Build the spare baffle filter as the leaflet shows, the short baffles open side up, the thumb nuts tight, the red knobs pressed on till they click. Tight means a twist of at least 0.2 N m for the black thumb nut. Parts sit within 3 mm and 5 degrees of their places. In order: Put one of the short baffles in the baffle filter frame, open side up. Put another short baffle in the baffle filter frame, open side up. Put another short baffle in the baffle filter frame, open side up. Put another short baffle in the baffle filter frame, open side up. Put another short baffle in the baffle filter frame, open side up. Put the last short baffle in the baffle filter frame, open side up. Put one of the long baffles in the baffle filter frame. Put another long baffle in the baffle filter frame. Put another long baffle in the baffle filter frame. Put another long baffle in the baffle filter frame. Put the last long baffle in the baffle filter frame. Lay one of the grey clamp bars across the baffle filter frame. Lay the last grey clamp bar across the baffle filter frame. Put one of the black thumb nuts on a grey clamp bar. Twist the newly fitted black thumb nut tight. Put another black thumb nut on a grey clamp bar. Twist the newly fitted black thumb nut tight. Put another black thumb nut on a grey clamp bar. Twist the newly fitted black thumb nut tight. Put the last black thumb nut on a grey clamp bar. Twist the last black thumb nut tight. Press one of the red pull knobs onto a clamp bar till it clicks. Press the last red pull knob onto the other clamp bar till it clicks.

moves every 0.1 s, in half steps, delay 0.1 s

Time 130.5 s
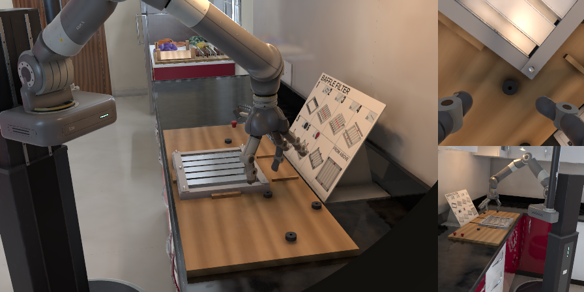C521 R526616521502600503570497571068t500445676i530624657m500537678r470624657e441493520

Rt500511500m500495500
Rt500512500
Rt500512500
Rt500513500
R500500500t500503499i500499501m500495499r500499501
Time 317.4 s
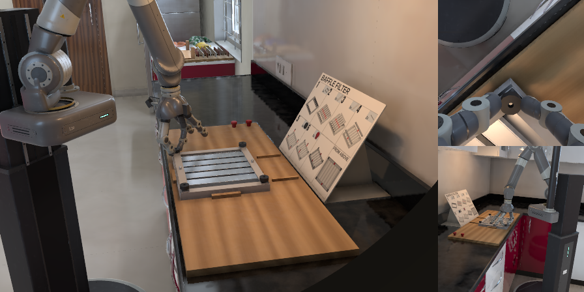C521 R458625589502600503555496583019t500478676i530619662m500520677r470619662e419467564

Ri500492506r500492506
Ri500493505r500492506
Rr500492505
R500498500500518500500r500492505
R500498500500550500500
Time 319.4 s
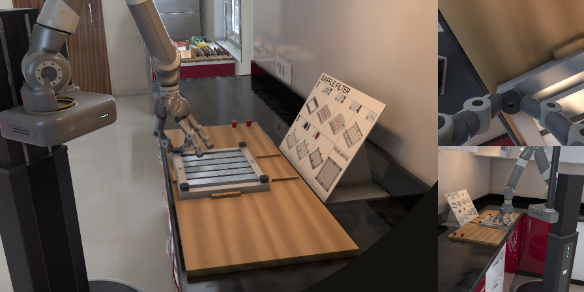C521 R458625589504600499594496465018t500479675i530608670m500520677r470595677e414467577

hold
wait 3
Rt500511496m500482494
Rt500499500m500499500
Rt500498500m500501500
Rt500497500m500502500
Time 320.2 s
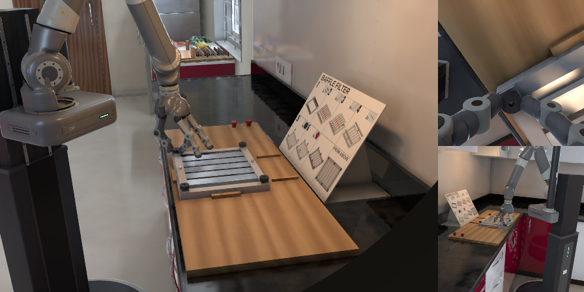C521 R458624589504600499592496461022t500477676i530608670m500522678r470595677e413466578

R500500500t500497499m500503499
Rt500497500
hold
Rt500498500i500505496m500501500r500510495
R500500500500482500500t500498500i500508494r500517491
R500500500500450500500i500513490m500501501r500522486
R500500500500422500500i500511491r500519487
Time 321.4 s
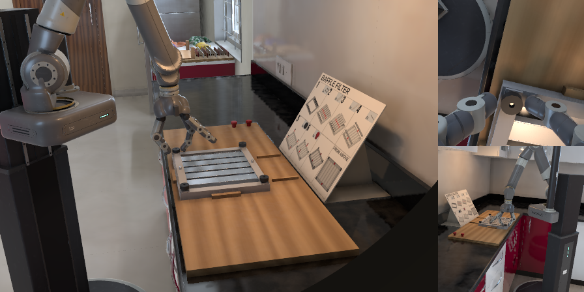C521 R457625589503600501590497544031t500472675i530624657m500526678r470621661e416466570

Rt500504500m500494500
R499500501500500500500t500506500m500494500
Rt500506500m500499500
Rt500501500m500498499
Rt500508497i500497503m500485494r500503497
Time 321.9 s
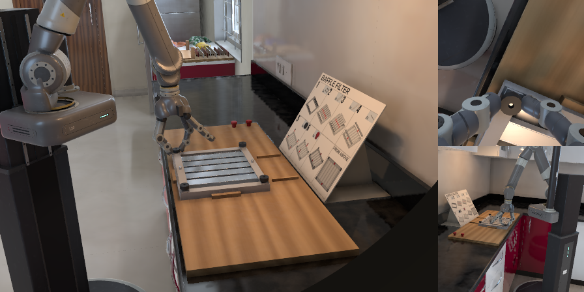C521 R457625589503600502584497554021t500478677i530625657m500522679r470620661e417467568

Rt500516493i500494505m500471487r500499500
Rt500523489i500493506m500462481r500496503
Ri500492506m500464482r500495504
Ri500492506m500464482r500496503
Ri500492506r500497502
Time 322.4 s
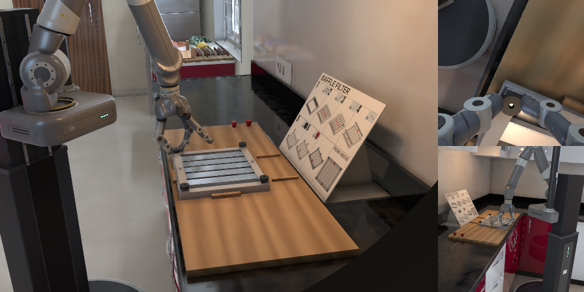C521 R457625589503600502584497554017t500479675i530618662m500520678r470612667e417467568

Ri500492505
Ri500492505r500499501
Ri500492505
Ri500492505
R500498500i500492505
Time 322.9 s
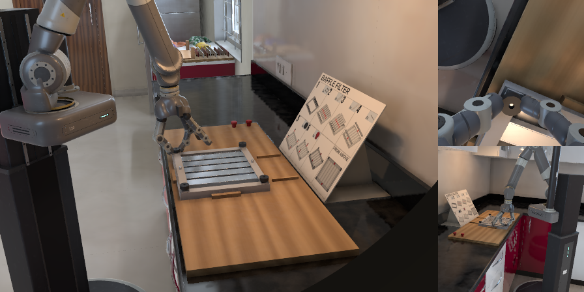C521 R457625589503600502584497554017t500479675i530606671m500520678r470607671e417467568

R500496500
hold
hold
R500496500500524500500
R500496500500546500500
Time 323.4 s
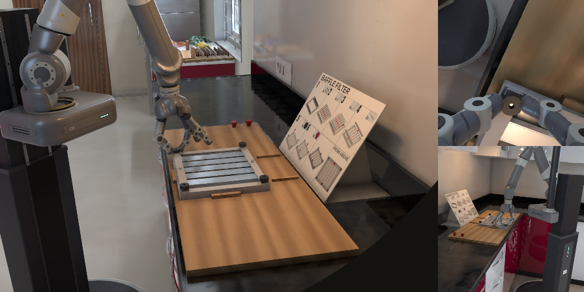C521 R457625589503600502584497554017t500479675i530598675m500520678r470608670e417467568

R500496500500552500500
R500496500500548500500
R499496499500540500500e489498520
R499496499500530500500
R499498499500516500500
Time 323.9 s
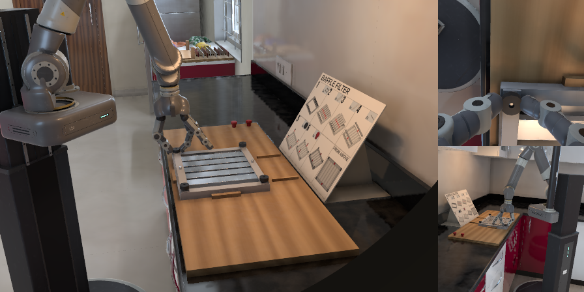C521 R458625589503600501599497512018t500479675i530598675m500520678r470608670e415466574

hold
hold
Rt500511496m500481493
Rt500499500m500499500
Rt500498500m500501500
Rt500497500m500502500
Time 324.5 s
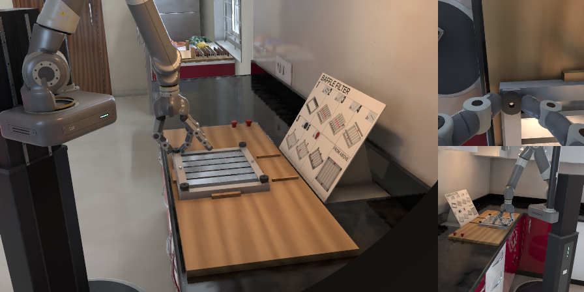C521 R458625589504600501600496509021t500477676i530598675m500522679r470608670e415466574

R500498500t500497500m500503500
Rt500495500i500508496m500504499r500505497
Rt500496500i500515491r500509494
Ri500519487r500511491
Ri500516488m500501500r500510492
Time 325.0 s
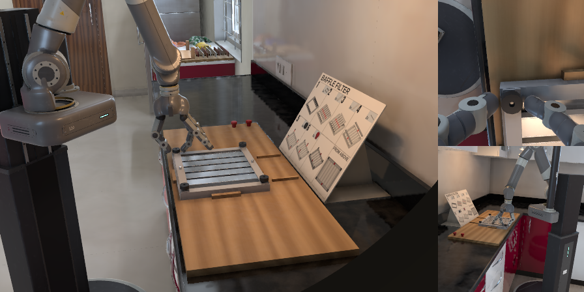C521 R458624589503600501600497508030t500473676i530605672m500526678r470612668e415466574

Ri500512491r500509492
R500494500i500508494r500506495
R499484499i500505496
R503468506r500504496
R510456518500502500500r500502498
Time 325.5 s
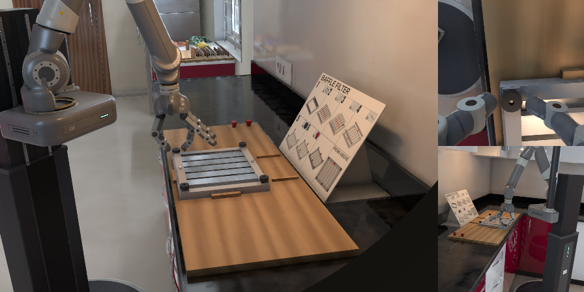C521 R457622589503600500600497508032t500472676i530624658m500527678r470623659e411465572

R523456539500506500500t500498500m500502500r500502498
R539468566499508501500r500503497
R554480585499508501500t500498500
R558492595500510500500
R558498598500512500500
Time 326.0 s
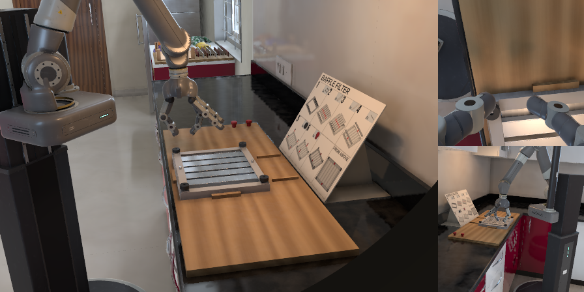C521 R466613603503600500600497502035t500470676i530624657m500529678r470622659e410465577

R558500598501510499500
R561500598501510499500
R561500598501512499500r500504496
R558500598501510499500
R558500598501510499500
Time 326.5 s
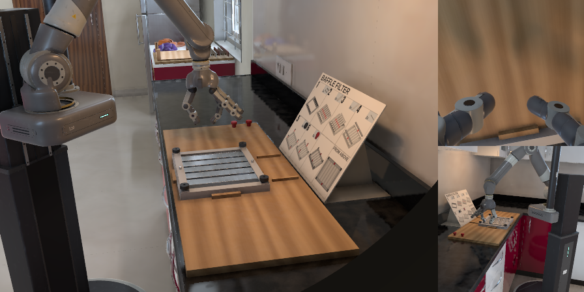C521 R482613630503600499600497491036t500470676i530624657m500529678r470622659e422475591

R560500599501510499500
R558500598501510499500
R557502594501510499500
R552504587501510499500
R545508574503508497500
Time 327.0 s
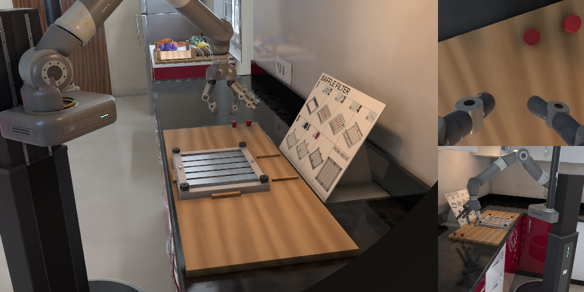C521 R500613660502600498598497480036t500470676i530624657m500529678r470622659e433495609

R536514557503506497500
R523516536501504499500
R512518517501502499500
R504512504
R500504500
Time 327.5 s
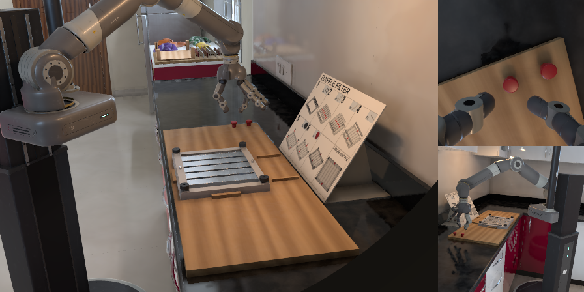C521 R507617671503600499597497476036t500470676i530624657m500529678r470622659e437504615

hold
hold
R500512500
R500526500
R500536500
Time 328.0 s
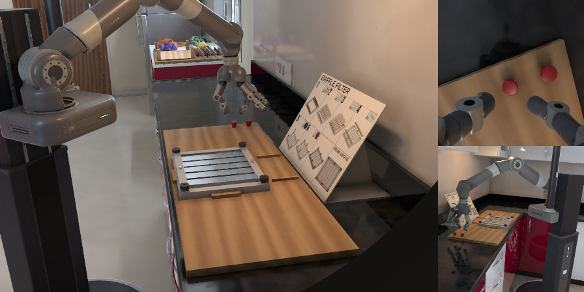C521 R507619671503600499597497476036t500470676i530624657m500529678r470622659e437506615

R500538500
R499534499
R501526499
R500516497
R499508499
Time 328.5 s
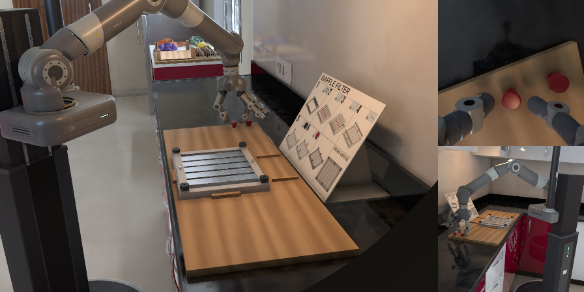C521 R507628671503600499597497476036t500470676i530624657m500529678r470622659e439509617

R499502501
R500502500
hold
Rt500504500m500496500r500503498
Rt500505500m500495500
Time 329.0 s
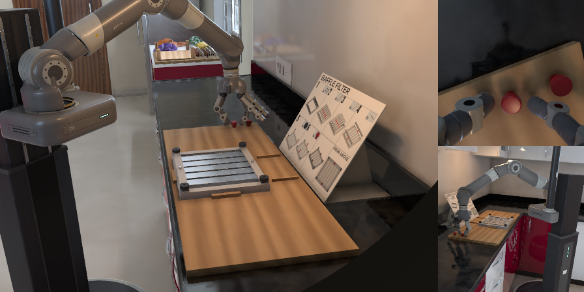C521 R507629671503600499597497476036t500470676i530624657m500529678r470622659e439510617

Rt500505500
Rt500505500m500495500
Rt500505500m500495500
Rt500505500m500495500
Rt500505500m500495500
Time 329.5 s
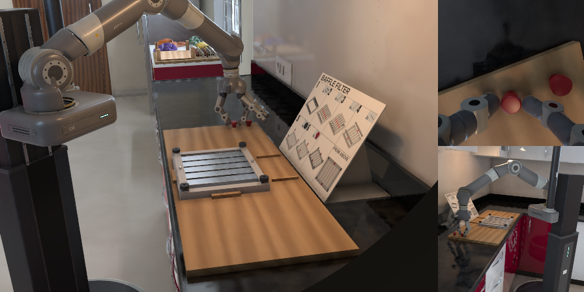C521 R507629671503600499597497476023t500476676i530624657m500522678r470624657e439510617

Rt500501499m500497499
Rt500505498i500498502m500491497r500496504
Rt500509496i500494505m500484494r500493506
Rt500511496i500490508m500483493r500493506
Rt500512496m500483493r500492506
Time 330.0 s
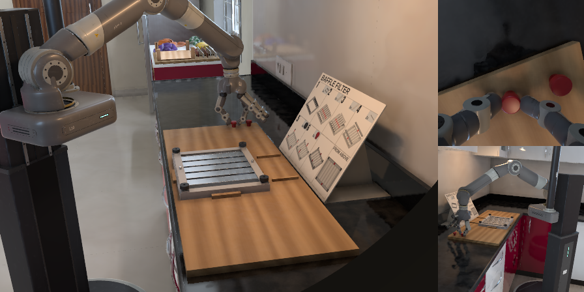C521 R507629671503600499597497476017t500478675i530621661m500519678r470620661e439510617

Ri500492506r500492506
Ri500492505r500492506
Ri500492505r500492505
R500498500i500492505r500492505
R500490500i500492505r500492505
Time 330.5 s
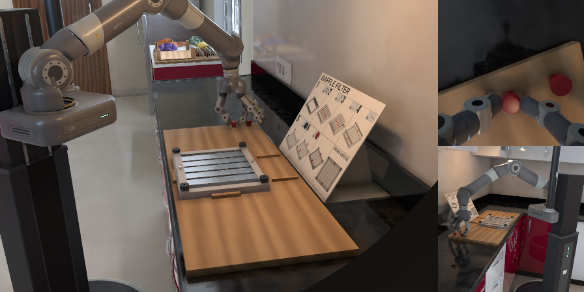C521 R507629671503600499597497476017t500479675i530608669m500519678r470608669e439510617

R499478499i500492505r500492505
R499460496
R500446486
R504438459500502500500
R507442429
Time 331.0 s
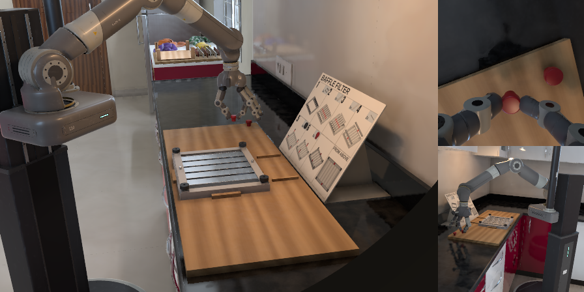C521 R507619669504600500597496476017t500479675i530599675m500519678r470600675e437502613

R513460404499502501500
R512478389499504501500
R512492384
R512498384500504500500
R512500381499504501500
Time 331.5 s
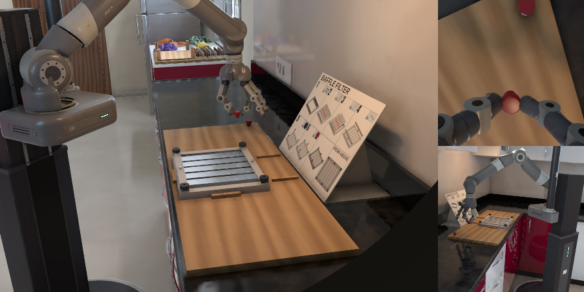C521 R510612641504600499596496473017t500479675i530599675m500519678r470600675e436489597

R512500384499504501500
R512500384
R512500381499504501500
R514498382e502484455
R512500384499504501500e502486455
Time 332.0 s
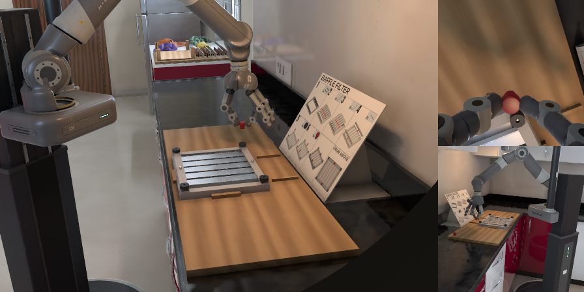C521 R513612612503600499595496470017t500479675i530599675m500519678r470599675e437484585

R512498384e503490453
R511500382500504500500
R511502391500504500500
R511500402
R509502419499502499500
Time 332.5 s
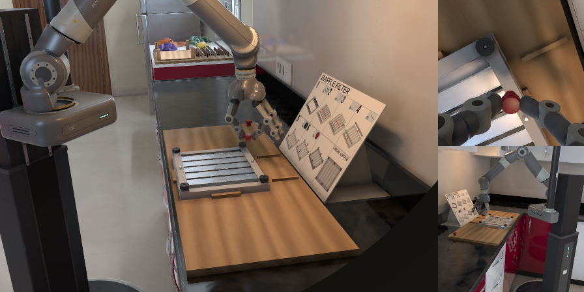C521 R517612577503600499594497467017t500479675i530599675m500519678r470599675e438481570

R506504436
R504506462499502501500
R503510483
hold
hold
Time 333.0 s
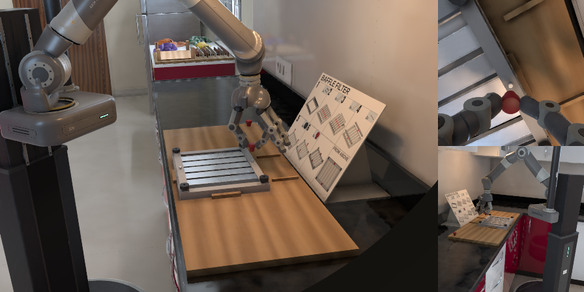C521 R518614566503600499594497466017t500479675i530599675m500519678r470599675e440482566

hold
hold
hold
hold
R500512500501500499500t500517493i500500499m500474489r500501499
R501524501t500522490m500467483
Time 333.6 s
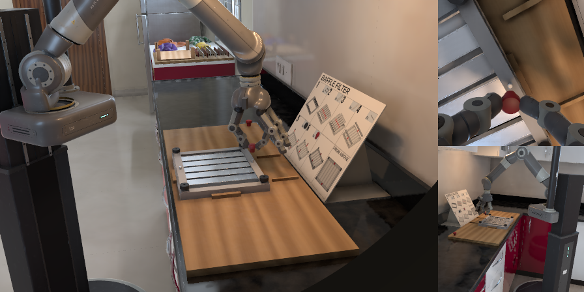C521 R519614566503600498594497466017t500479675i530599675m500519678r470599675e440482566

R500528500t500523490i500499500m500466483r500500499
R500524500i500497501r500498501
R499518501i500496502r500496502
R500514500
R500510500
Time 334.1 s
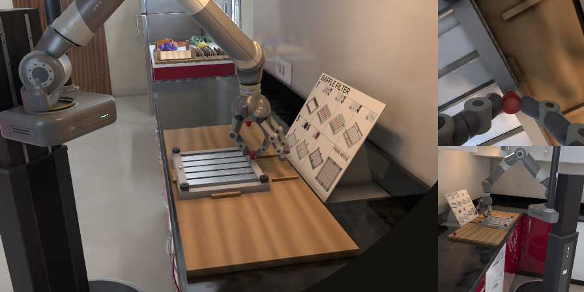C521 R519620566503600499594497466016t500480675i530596675m500519677r470598675e443485566

R500508500
R499506499
R499504499
R500502500
hold
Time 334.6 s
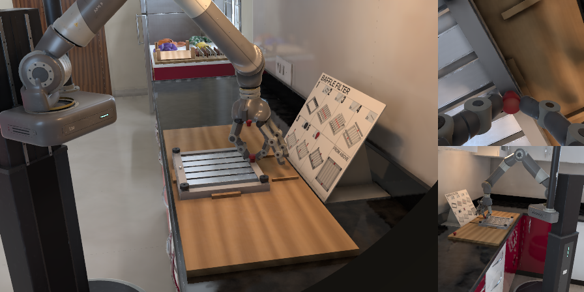C521 R519622566503600499594497466016t500480675i530595676m500519677r470596676e444486566

hold
R500504500
R500508500
R499510499
R499514499
R500516500
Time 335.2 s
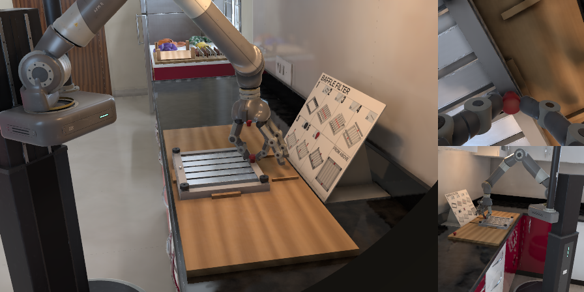C521 R519623566504600499594496466016t500480675i530595676m500519677r470596676e444486566

R500518500
hold
hold
R499508499
R499502499
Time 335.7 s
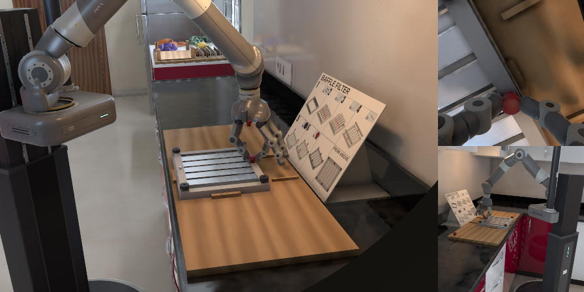C521 R519623566504600499594496466016t500480675i530595676m500519677r470596676e444486566

R499498499
R499494499
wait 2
Rt500512496m500482493
Rt500501500m500499500
Rt500499500m500501500
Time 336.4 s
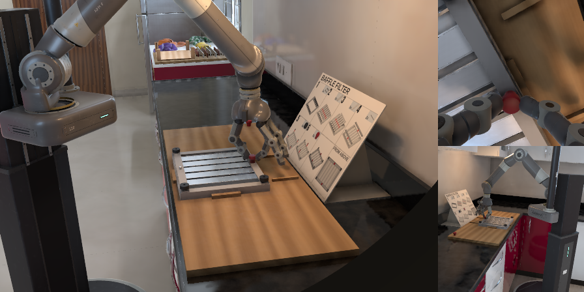C521 R519623566503600499594496466017t500479675i530595676m500519678r470596676e444486566

Rt500498500m500502500
Rt500496499m500503499
Rt500495499i500509496m500505499r500508496
Rt500495500i500517491m500505500r500517490
Ri500520488r500517490
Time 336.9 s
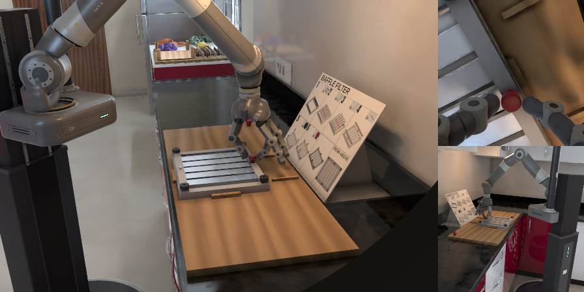C521 R519622566503600499594496466026t500474675i530599675m500524677r470600674e444486566

R500494500i500519487r500516489
R500482500i500513490r500513490
R502472510i500509493r500510492
R500464525500498500500i500505496r500507494
R502466552t500497500m500502500
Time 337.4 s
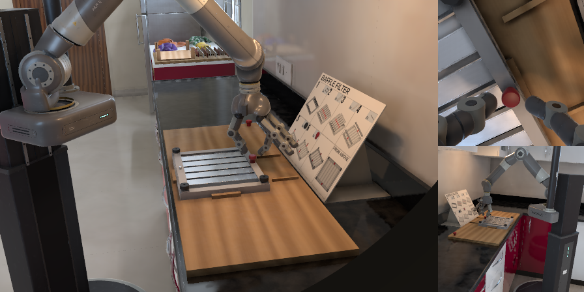C521 R519617568504600499594496466031t500472675i530624658m500526678r470623659e441483567

R501474582500498500500i500501499
R502488602
R503496612499496501500
R503500615i500502498
R502500613500496500500
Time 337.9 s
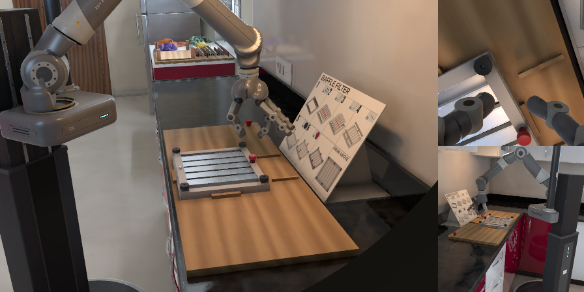C521 R520613595503600498595496468036t500469676i530623659m500528678r470624657e440484579

R503500612
R505498613501498499500
R503500615501496499500
R503500615
R502500613500496500500
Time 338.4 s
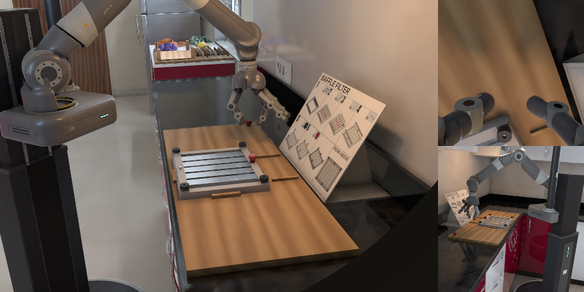C521 R520613627504600499596496471036t500469676i530623659m500528678r470624657e441492593

R502500613
R502500613503496500500
R503500612
R505502607501498499500
R503506603500496500500
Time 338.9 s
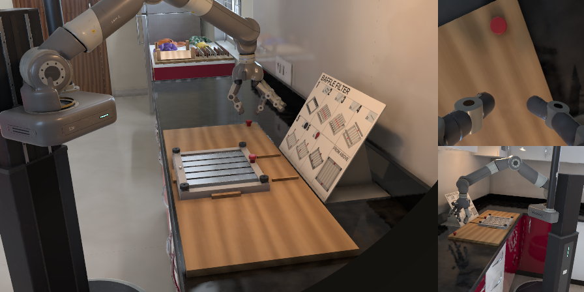C521 R521613658503600499596497474036t500469676i530623659m500528678r470624657e443505608

R501510588
R503516566501498499500
R501516542
R500516520
R500512506
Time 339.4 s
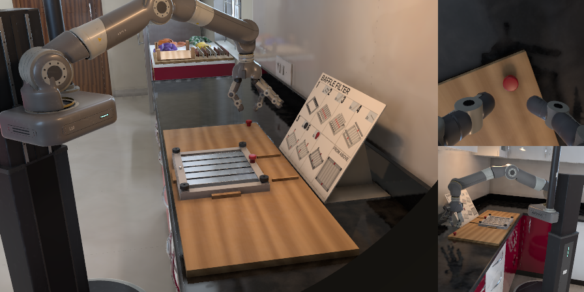C521 R521617674503600499597497476036t500469676i530623659m500528678r470624657e444519617

hold
R500500500
hold
hold
R500512500
R501524499
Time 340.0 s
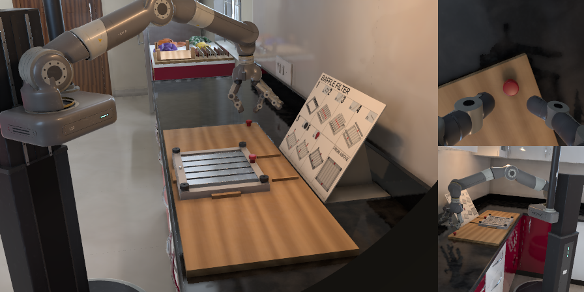C521 R521619674503600499597497476036t500469676i530623659m500528678r470624657e445519617

R501536499
R501538499
R500534500
R500526500
R500516500
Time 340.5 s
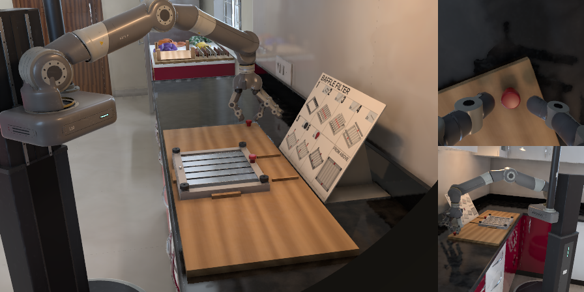C521 R522628674503600499597497476036t500469676i530623659m500528678r470624657e446525618

R500508500
R499504499
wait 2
R500500500
Rt500504500i500502498m500495500
hold
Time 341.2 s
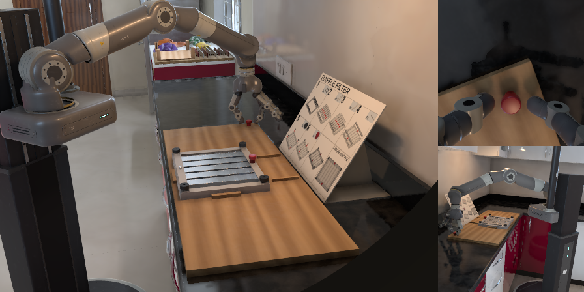C521 R522629674503600499597497475035t500470675i530623659m500528678r470624657e446525618

Rt500504500
Rt500504500m500495500
Rt500504500m500495500
Rt500504500
Rt500504500m500495500
